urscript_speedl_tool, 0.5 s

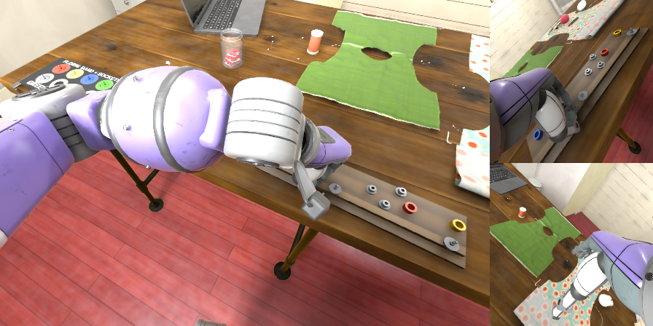R 421 43 239, 0 100 0, 20 0 98, 96, tips 15 -12 123, 21 106 124, 4 106 125, -13 107 122. L 125 340 201, 6 100 4, -84 7 -54, 2, tips 17 -34 106, 18 -60 108, 6 -43 74, -10 -40 66. Base. Head 11 55. Camera 353, 0 82 57, 100 0 0

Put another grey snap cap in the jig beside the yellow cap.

speedl(in_tool([0.000, 0.000, 0.000, 0.00, 0.00, 0.00]), a=5) # right
rq_move(0) # right
set_thumb([0.000, 0.000, 0.000]) # right
set_index([0.000, 0.000, 0.000]) # right
set_middle([0.000, 0.000, 0.000]) # right
set_ring([0.000, 0.000, 0.000]) # right
speedl(in_tool([-0.001, 0.001, 0.005, 0.00, 0.00, 0.00]), a=5) # left
rq_move(255) # left
set_thumb([0.000, -0.010, 0.000]) # left
set_index([0.001, 0.010, 0.000]) # left
set_middle([0.000, 0.000, 0.000]) # left
set_ring([0.000, 0.000, 0.000]) # left
set_base([0.000, 0.000, 0.000])
set_head([0.00, 0.00])
